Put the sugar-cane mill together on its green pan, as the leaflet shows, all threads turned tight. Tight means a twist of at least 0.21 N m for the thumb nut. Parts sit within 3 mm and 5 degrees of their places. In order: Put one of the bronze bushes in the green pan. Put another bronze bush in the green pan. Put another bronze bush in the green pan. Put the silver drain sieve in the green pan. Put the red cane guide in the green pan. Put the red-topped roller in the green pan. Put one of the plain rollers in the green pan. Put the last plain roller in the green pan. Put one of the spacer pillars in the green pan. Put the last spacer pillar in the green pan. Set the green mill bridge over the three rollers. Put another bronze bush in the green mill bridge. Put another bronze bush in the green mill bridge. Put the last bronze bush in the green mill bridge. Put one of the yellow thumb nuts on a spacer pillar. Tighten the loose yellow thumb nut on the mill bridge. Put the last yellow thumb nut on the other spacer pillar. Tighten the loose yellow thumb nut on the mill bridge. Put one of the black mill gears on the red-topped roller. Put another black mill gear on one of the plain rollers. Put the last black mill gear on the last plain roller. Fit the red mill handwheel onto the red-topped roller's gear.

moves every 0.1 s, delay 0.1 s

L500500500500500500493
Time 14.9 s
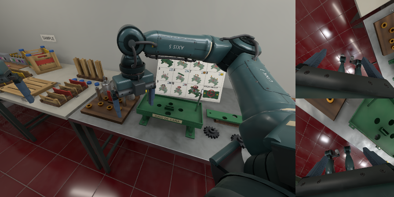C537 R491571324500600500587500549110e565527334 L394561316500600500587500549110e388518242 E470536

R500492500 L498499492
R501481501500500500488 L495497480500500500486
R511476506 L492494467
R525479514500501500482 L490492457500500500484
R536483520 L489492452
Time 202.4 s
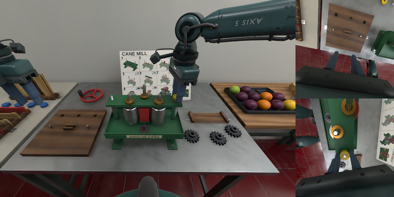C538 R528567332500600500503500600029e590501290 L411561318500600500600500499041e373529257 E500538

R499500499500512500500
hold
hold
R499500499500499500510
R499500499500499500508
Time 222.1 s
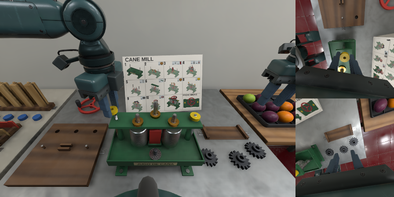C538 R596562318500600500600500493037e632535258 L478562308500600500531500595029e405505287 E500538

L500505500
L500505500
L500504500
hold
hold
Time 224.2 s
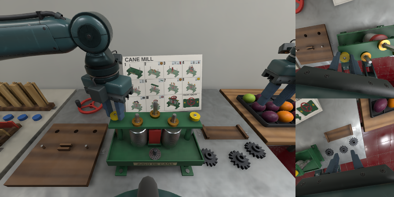C538 R596562318500600500600500493037e632535258 L478566308501600500583499444029e404519294 E500538

L497504499500555501500e500511504
L497504500500555501500e500512504
L497503500500555501500e500511504
L496503500501555501500
L496503501501555501500
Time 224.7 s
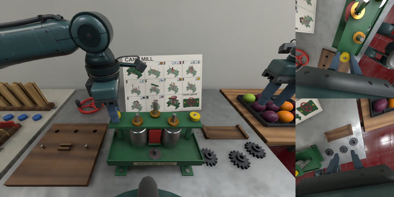C538 R595561318500600500600500493037e632535258 L479566308501600500495500400029e404525296 E500538

L496503501501556501500
L496503501501555501500e501510503
L497503501501555501500e500507502
L497503502501555500500e500502500
L497503502501555500500e499500499
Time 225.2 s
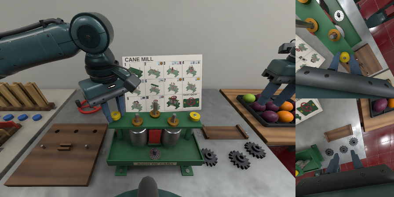C538 R595562318500600500600500493037e632535258 L479566308501600500412500452029e405529298 E500538

L497503502501555500500
L497503502501556500500e499500499
L498503502500555500500e498496498
L498503502500555500500
L498503502501552500500
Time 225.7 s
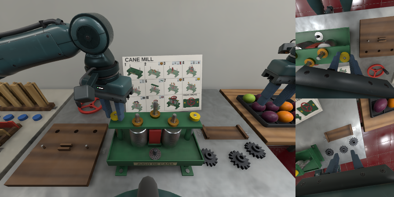C538 R596562318500600500600500493037e632535258 L478567308501600500409501541029e405528297 E500538

L498503502501532500500e500506501
L499503502500512500500
hold
hold
L499503501500500501510
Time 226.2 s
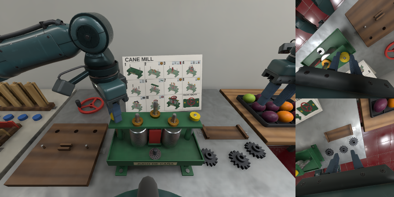C538 R596561318500600500600500493037e632535258 L478566308501600500439500580029e405530298 E500538

L499503501500500501508
L499502501500500500500
hold
L500500500500496500500
L500500500500478500500
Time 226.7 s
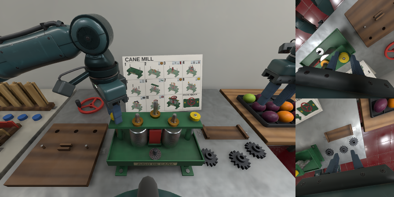C538 R596561318500600500600500493037e632535258 L478567308500600500439500579037e405531298 E500538

L500500500500458500500e499491497
L500500500500448500500
L500500500500446500500
L500500500500446500500e499489496
L500500500500446500500
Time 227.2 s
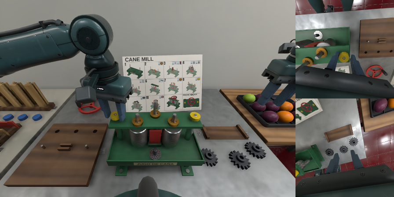C538 R596561318500600500600500493037e632535258 L478567308500600500402500519037e405527297 E500538

L500500500499445500500
L500500500499445500500e500489496
L500499501500446500500
L500500500500446501500
L500500500499446500500e500489496
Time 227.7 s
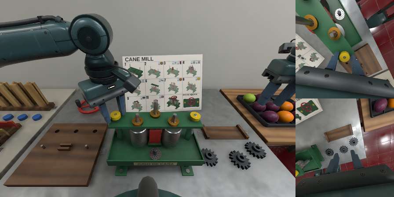C538 R596561318500600500600500493037e632535258 L478567308500600501440501420037e404520294 E500538

L500500500499446500500
L500500500500446500500
L500500500500446500500e501488495
L500500500500446500500
L500500500500446500500
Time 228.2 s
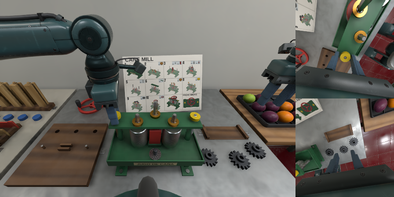C538 R596562318500600500600500493037e632535258 L478567308500600500527500404037e404516292 E500538

L500500500499446500500e502487494
L500500500499446500500
L501499500500446500500
L500500500500446500500e503487493
L500500500500446500500
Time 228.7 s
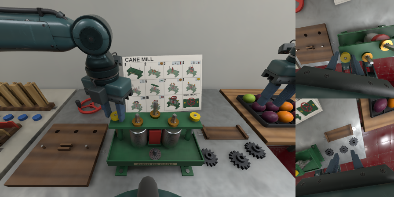C538 R596562318500600500600500493037e632535258 L478567308500600500596500472037e405509289 E500538

L500500500500446500500
L500500500499446500500e504485492
L500500500499446500500
L501499500500446500500
L500500500500449500500
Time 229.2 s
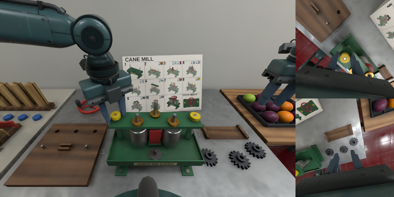C538 R596561318500600500600500493037e632535258 L478567308500600500567500574037e407500284 E500538

L500500500500468500500
L500500499500489500500
hold
L500500500
L500500501500500500485
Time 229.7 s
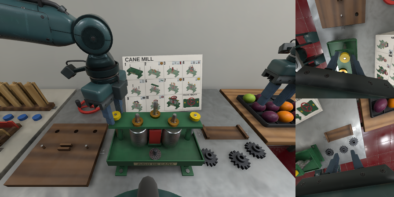C538 R596561318500600500600500493037e632535258 L478567308500600500534500594037e408498283 E500538

hold
hold
L500500500
L500500500500504500500e500498499
L500500500500523500492e498504502
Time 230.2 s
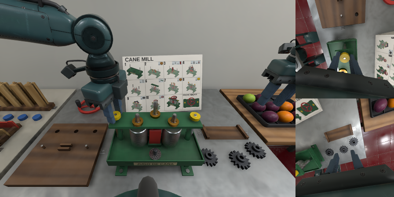C538 R596561318500600500600500493037e632535258 L478567308500600500535500594029e408498283 E500538

L500500500500544500500
L500500500500554499500e494515508
L500500500501556499500
L499500499501556500500
L499500499501556500500e496513507
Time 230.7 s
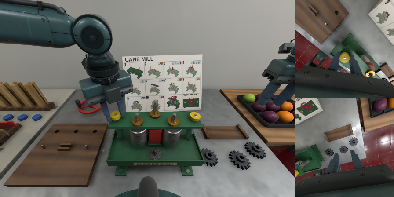C538 R596561318500600500600500493037e632535258 L478567308500600500594500535029e406506287 E500538

L499500499500556500500
L498500499500556500500
L498500499500555500500e497512505
L498500499500555500500
L497500499500556500500
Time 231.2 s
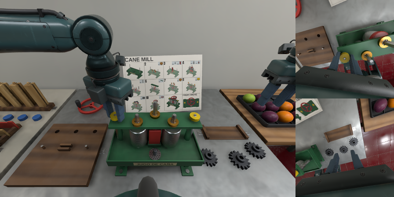C538 R595562318500600500600500493037e632535258 L478567308500600500578500437029e404513291 E500538

L497500499500556500500e498512504
L497500500500556501500
L497500500500556501500
L496500500501555501500e499510504
L496500501501555500500e499507502
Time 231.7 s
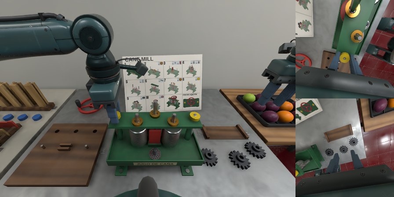C538 R595561318500600500600500493037e632535258 L479567308501600500484500401029e404519294 E500538

L496500501501556500500
L497500501501556501500
L497500502501556501500
L497500502501555500500e500507502
L497500502501555500500
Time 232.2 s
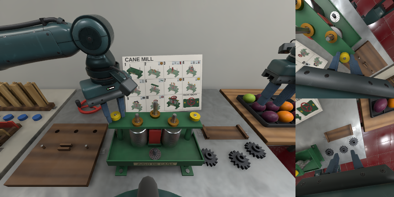C538 R595562318500600500600500493037e632535258 L478567308501600499411500455029e404524296 E500538

L497500502501555500500
L498500502501556500500
L498500502501556500500e499508502
L498500502501556499500
L498500502501552499500
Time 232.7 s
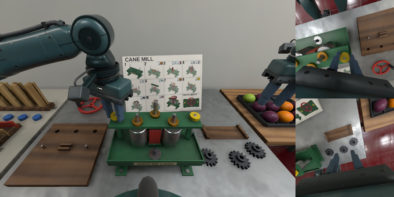C538 R596561318500600500600500493037e632535258 L478567308500600500422500563029e405530298 E500538

L498500501501532500500
L499499501500511500500
L499499501500502500500
hold
L499499501500499500510
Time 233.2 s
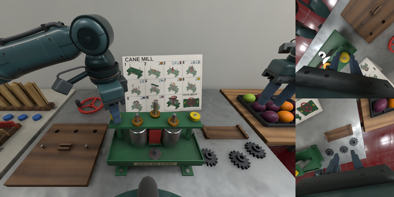C538 R596561318500600500600500493037e632535258 L478567308501600500453500588029e406532298 E500538

L499499501500499500508
L499500501
hold
L500500500500496500500
L500500500500477501500
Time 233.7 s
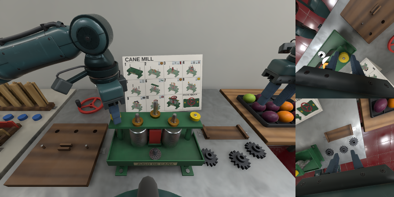C538 R596561318500600500600500493037e632535258 L478567308501600500452500587037e405532298 E500538

L500500500500456501500e499489497
L501500500500446500500
L500500500500445500500
L500500499500445500500e498489496
L500500500500444500500
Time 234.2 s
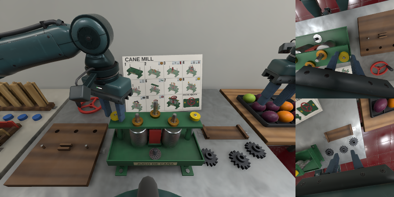C538 R596561318500600500600500493037e632535258 L478567308500600500402500522037e405526296 E500538

L500499500500444500500
L500500500500444500500e499489496
L500500500499444500500
L500499500499444500500
L500500500500445500500e500489495
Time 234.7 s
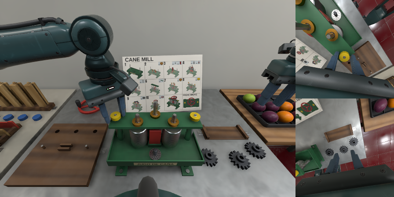C538 R596562318500600500600500493037e632535258 L478567308500600500425500433037e404522295 E500538

L500500500500445500500
L500500500500444500500
L500500500499444500500e501487495
L500500500499445500500
L500499500500445500500
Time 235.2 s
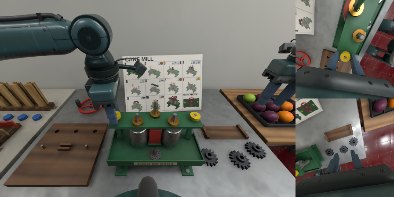C538 R596561318500600500600500493037e632535258 L478567308500600500520500402037e404516292 E500538

L500500500500444500500e502487494
L500500500499444500500
L501500500499444500500
L500500500500444500500e503486493
L500500500500445500500
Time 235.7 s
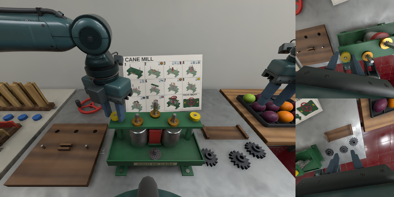C538 R596562318500600500600500493037e632535258 L478567308500600500598500478037e405508288 E500538

L500499500500445500500
L500500500499444500500e504486493
L500500500499444500500
L500499500500445500500
L500500500500449500500e506485491
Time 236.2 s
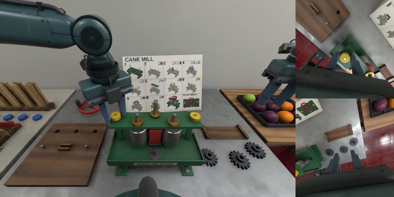C538 R596562318500600500600500493037e632535258 L478567308500600500568500573037e407501285 E500538

L501500500500467500500
L500500500500488500500
hold
hold
hold
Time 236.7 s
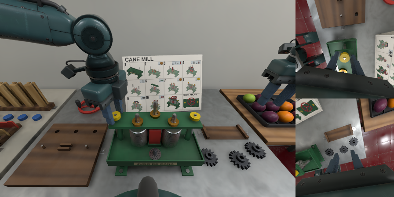C538 R596562318500600500600500493037e632535258 L478567308500600500534500594037e408498283 E500538

L501500500500500500485
hold
L500500500
hold
L500500500500513500500
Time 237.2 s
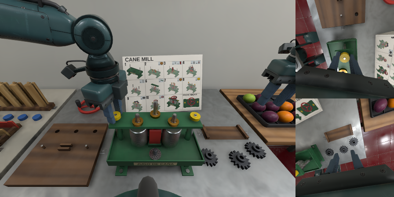C538 R596561318500600500600500493037e632535258 L478567308500600500534500594029e408498283 E500538

L500500500500535500492
L500500500500550500500e495513508
L500500500500555500500
L499500500501556500500
L499500499501556500500e496513506
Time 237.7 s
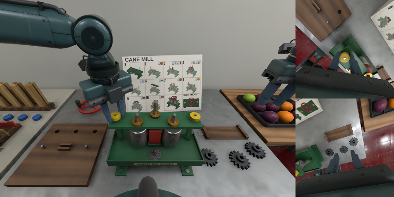C538 R596562318500600500600500493037e632535258 L478567308500600500590500544029e406505287 E500538

L499500499500555500500
L499500499500555500500
L498500499500556500500e497512505
L498500499500556500500
L498500499500556500500
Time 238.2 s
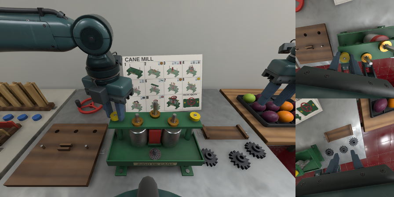C538 R595561318500600500600500493037e632535258 L478567308500600500584500445029e405512290 E500538

L497500499500556500500e498512505
L497499500500556500500
L497499500500556501500
L497499500501555501500e499510504
L497499501501555500500
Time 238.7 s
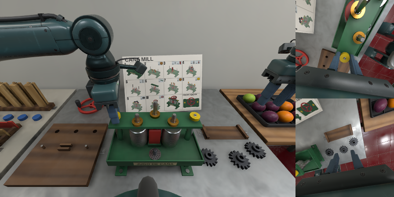C538 R595562318500600500600500493037e632535258 L479567308501600500494500400029e404519294 E500538

L497499501501556500500e499507502
L497499501501556501500
L497499501501555501500
L498499500501555500504
L499499499501556500500e500509503
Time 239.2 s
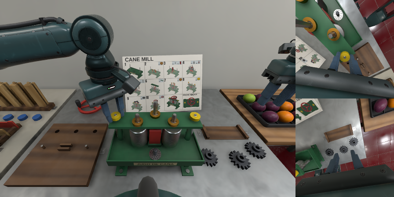C539 R596562318500600500600500493037e632535258 L478567308500600500416500446028e404523295 E500538

L498499499500556500504
L498499499500556500500
L498499499500556500500e500507502
L497499499500556500500
L497499499501556500500
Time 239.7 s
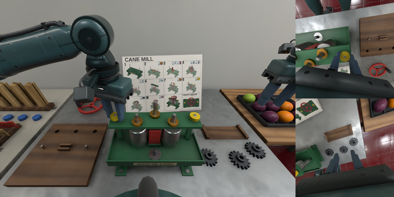C538 R595562318500600500600500493037e632535258 L478567308501600500416501554027e405530298 E500538

L497499499501544500500
L496499499500521501500
L496499500
hold
hold
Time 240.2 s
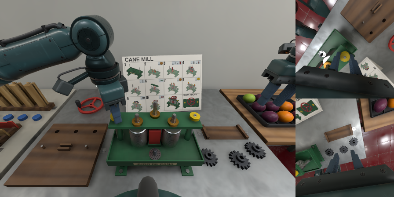C538 R595562318500600500600500493037e632535258 L479567308501600500453500588027e405533298 E500538

L496499500500500501510
hold
hold
hold
L501500500499487501500
L501500500499465500500e500492498
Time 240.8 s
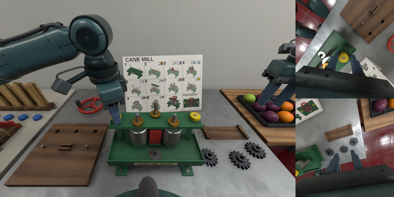C538 R596562318500600500600500493037e632535258 L478567308500600500451500587037e406532298 E500538

L500500500500450500500
L500500499500445501500e498487496
L500500499500444500500
L500500500500444500500
L500500500500444500500
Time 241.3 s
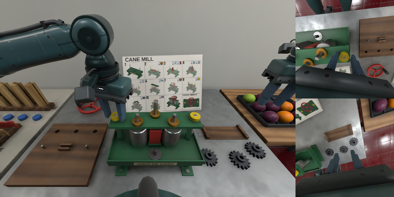C538 R596562318500600500600500493037e632535258 L478567308500600500401500511037e404527296 E500538

L500500500500444500500e499489496
L500500500500444500500
L500500500499444500500e500489496
L500500500499445500500
L500499501500445500500e500488495
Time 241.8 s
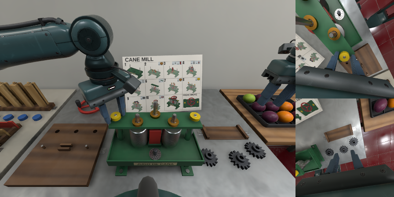C538 R596562318500600500600500493037e632535258 L478567308500600500440500420037e404521294 E500538

L500500500500444500500
L500500500500444500500
L500500500499444500500e501487495
L500499500499444500500
L500499500500445500500
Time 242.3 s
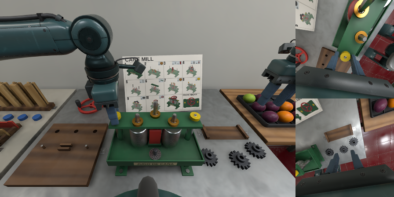C538 R596562318500600500600500493037e632535258 L478567308500600500530500405037e404516292 E500538

L500500500500445500500e502488494
L500500500499444500500
L501500500499444500500
L500500500500444500500e503486493
L500500500500445500500
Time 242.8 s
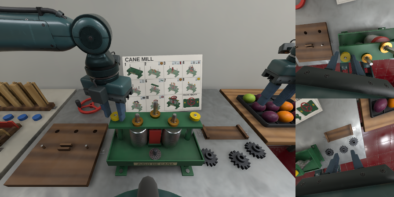C538 R596561318500600500600500493037e632535258 L478567308500600500599500488037e405508288 E500538

L500500499500445500500
L500500500499444500500e504485492
L500500500499444500500
L501499500500444500500
L500500500500457500500e505487493
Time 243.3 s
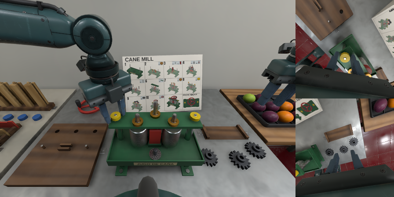C538 R596561318500600500600500493037e632535258 L478567308500600500560500580037e407500284 E500538

L500500500500479500500
hold
hold
L500500500500501500484
hold
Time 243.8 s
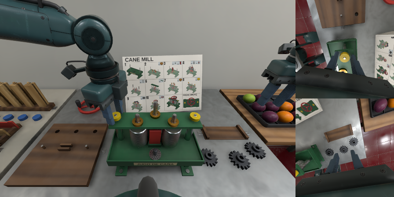C538 R596562318500600500600500493037e632535258 L478567308500600500535500594037e408498283 E500538

hold
hold
L500500500500504500500
L500500500500523500500
L500500500500544500500
